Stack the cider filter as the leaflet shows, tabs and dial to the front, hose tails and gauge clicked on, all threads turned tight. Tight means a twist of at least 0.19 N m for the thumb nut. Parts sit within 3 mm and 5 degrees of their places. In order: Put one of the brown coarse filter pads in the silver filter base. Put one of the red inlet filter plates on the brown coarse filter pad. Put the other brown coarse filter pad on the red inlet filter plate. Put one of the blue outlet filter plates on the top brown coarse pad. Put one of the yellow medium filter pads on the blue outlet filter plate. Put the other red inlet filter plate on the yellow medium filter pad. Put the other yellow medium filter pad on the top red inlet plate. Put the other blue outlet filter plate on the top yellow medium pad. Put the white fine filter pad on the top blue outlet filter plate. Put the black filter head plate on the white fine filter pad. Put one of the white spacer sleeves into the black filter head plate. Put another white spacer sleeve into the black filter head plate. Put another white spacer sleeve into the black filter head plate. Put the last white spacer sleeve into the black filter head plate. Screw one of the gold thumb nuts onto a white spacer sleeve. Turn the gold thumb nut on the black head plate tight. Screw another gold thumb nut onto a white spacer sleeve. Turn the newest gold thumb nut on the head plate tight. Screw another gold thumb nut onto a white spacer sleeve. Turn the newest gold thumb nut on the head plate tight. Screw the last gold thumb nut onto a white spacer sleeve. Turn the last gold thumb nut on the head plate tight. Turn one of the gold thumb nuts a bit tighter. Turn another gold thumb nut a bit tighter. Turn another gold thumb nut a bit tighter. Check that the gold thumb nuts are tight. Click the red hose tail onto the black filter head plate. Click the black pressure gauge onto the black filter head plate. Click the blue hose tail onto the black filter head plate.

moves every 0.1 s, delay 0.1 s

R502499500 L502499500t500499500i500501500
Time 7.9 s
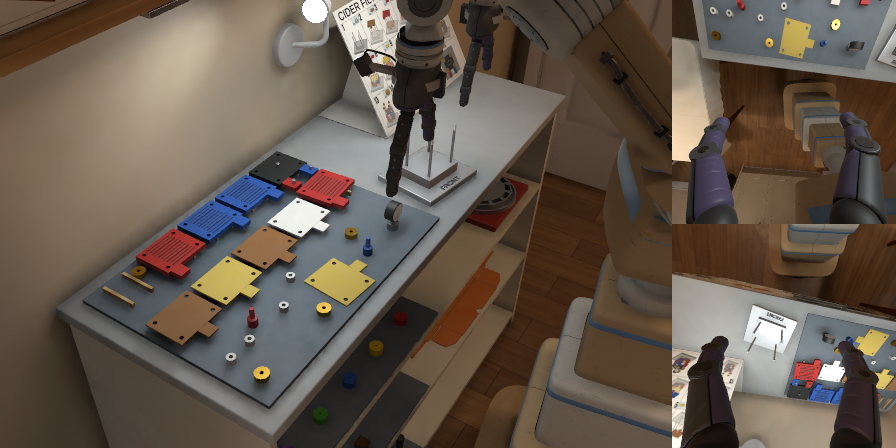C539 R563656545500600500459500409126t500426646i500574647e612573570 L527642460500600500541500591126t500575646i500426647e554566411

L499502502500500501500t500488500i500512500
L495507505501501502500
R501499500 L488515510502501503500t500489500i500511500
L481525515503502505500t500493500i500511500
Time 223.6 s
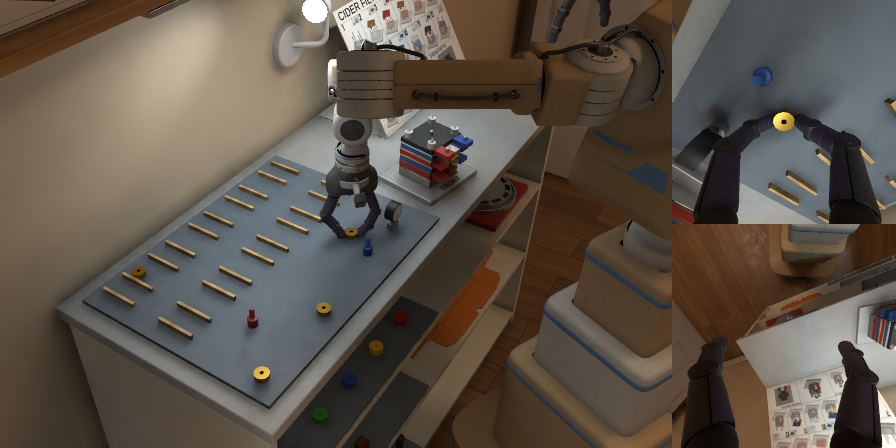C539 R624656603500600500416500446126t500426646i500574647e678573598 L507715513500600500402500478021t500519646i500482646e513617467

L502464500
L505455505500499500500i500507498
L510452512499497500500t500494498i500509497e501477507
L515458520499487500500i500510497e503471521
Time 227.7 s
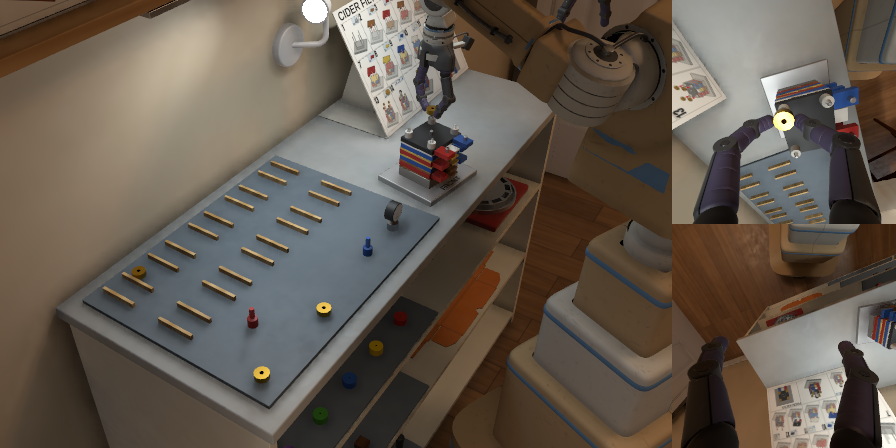C539 R624656603500600500416500446126t500426646i500574647e678573597 L549688576500600500556500417020t500519646i500482647e542599525

L501502498
L501502498
hold
L501500499500501501500
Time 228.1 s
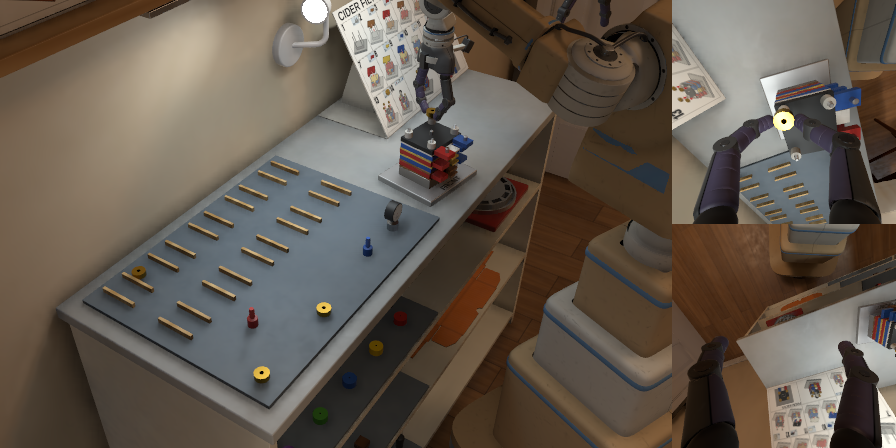C539 R624656603500600500416500446126t500426646i500574647e678573597 L549689576500600500556500417020t500519646i500482646e542600525

L501500499500506501500i500508497
L501500499500514500500t500494498i500509497
L501500498500530500500t500493498i500510497
L501499498500544500500t500492497i500512496e506491502
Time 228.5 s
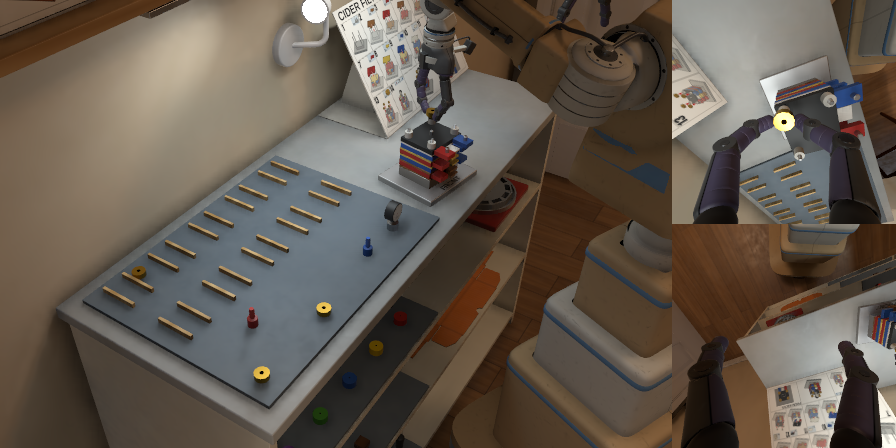C539 R624656603500600500416500446126t500426646i500574647e678573597 L549689576500600500546500411020t500518646i500482646e542600525

L502499498500550500500t500492497i500513495
L501499498500551500500i500514495
L501499498499552500500e505499503
L501499498499553500500e502504503
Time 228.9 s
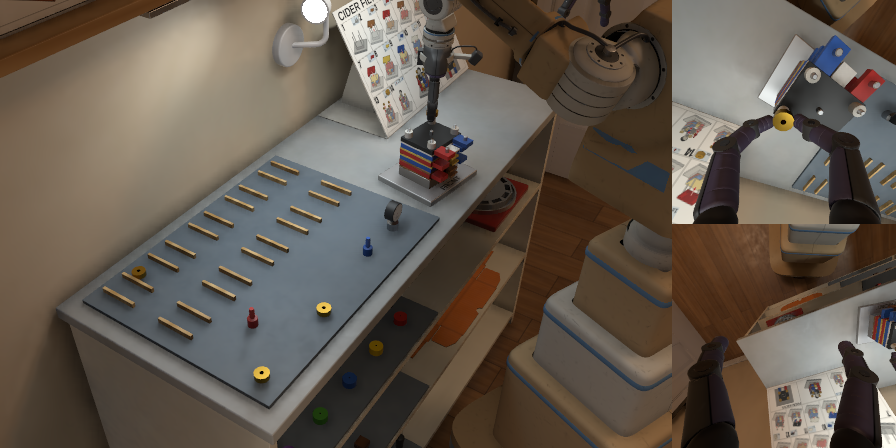C539 R624656603500600500416500446126t500426646i500574647e678573598 L549689577500600501478501402019t500517645i500482646e544596525

L501499497500553500500
L501499497500554500500e501501501
L501499496500552501500e501503502
L500499497500552501500e501503502
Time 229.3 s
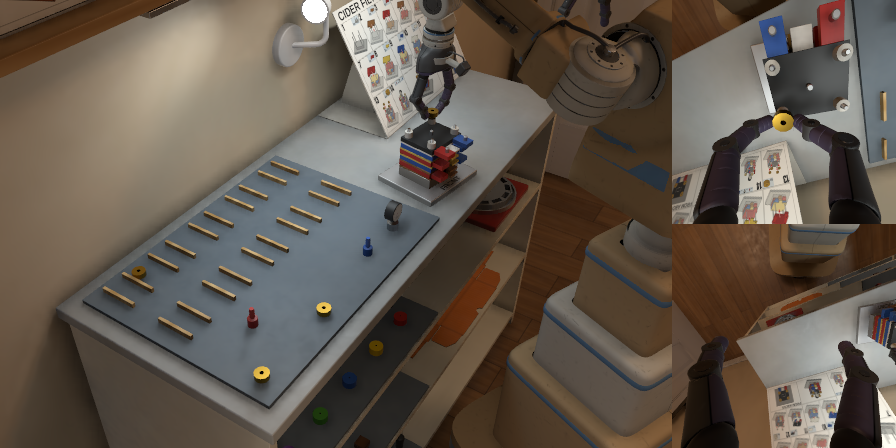C539 R624656603500600500416500446126t500426646i500574647e678573598 L549689577500600501415501447018t500517645i500482646e544596525

L500499498499552500500
L500499498499552500500e503502503
L500498497500552501500e500503501
L499498497500553501500
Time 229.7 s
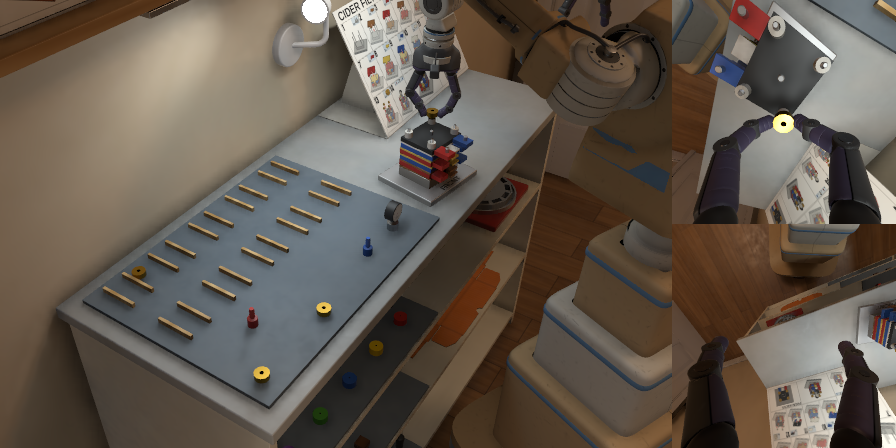C539 R624656603500600500416500446126t500426646i500574647e678573598 L549689577501600500402501522018t500517645i500483646e544596526

L499499498500553500500e501503502
L499498498500552500500
L499498497500552500500e501501501
L500499498500552501500e501503502
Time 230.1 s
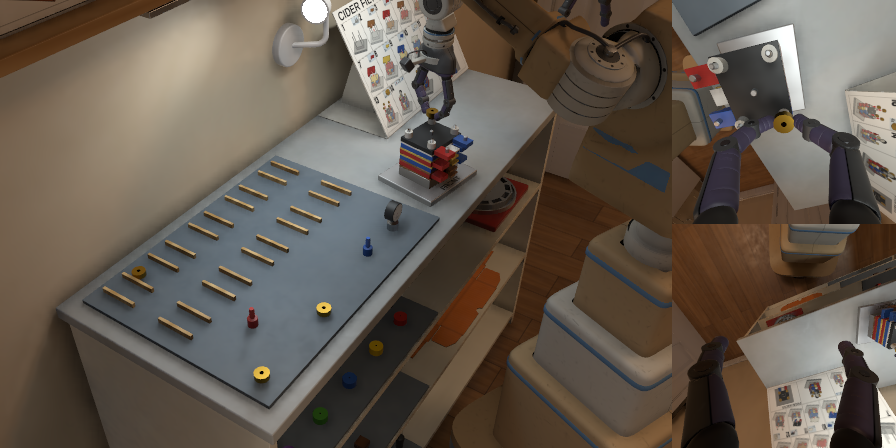C539 R624656603500600500416500446126t500426646i500574647e678573598 L549689577501600500448500585018t500518645i500483646e544596526

L499499498500553501500e501503502
L499498498500553500500e501503502
L500498498500552500500
L500499498500553500500e502501502
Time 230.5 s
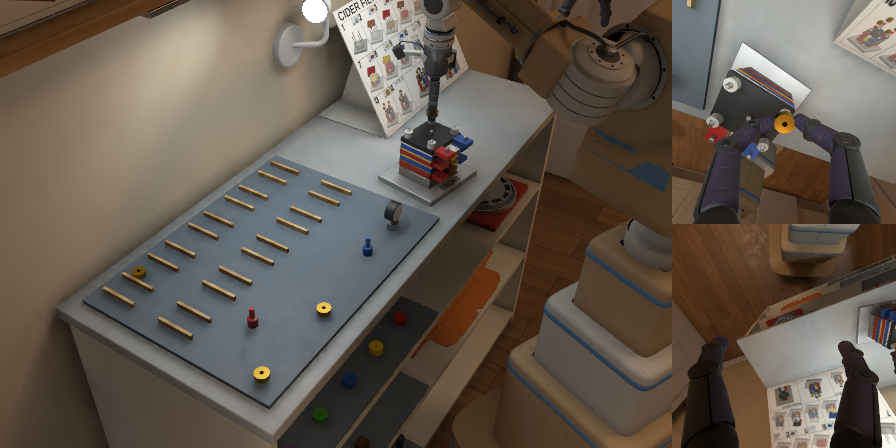C539 R624656603500600500416500446126t500426646i500574647e678573598 L549689576500600500523500597018t500519646i500484646e544596526

L500498498500553500500e501503502
L500498498500552500500e500503501
L500499498500551500500
L500499498500552500500e503499502
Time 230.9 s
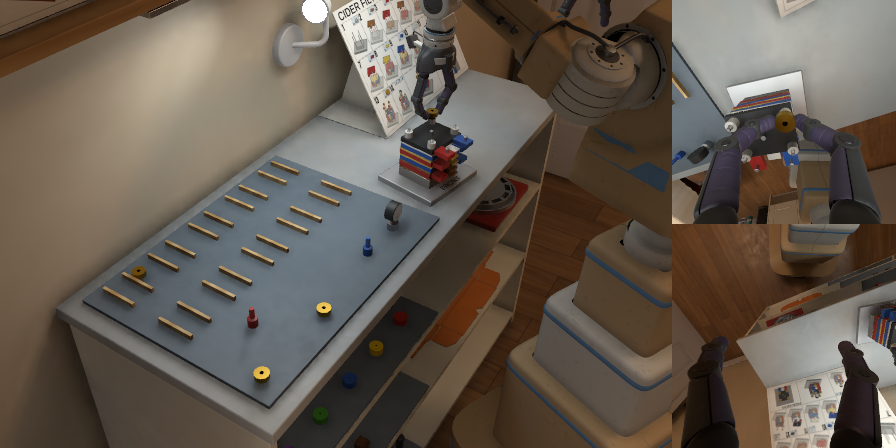C539 R624656603500600500416500446126t500426646i500574647e678573598 L549689576500600500585500552018t500519646i500484646e544596526

L500498498500552500500
L500498498500548500500
L500498498500531500500
hold
